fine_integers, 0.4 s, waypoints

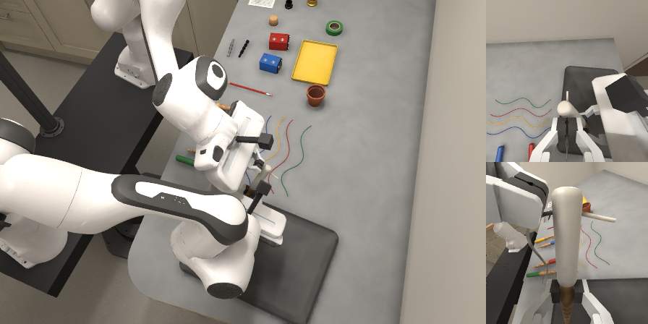R 653 -98 212, -19 91 -37, 91 3 -40, 15. L 661 -61 296, 69 2 -72, 3 -100 0, 2. Camera 846 -472 1124, -23 43 -87, 92 38 -6
65284,-9771,21182,-15728,-12306,-5974,1466,66109,-6120,29607,-29037,-499,-11654,222

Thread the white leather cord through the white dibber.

65283,-9774,21187,-15725,-12307,-5974,0,66209,-6138,29608,-29047,-503,-11631,2022
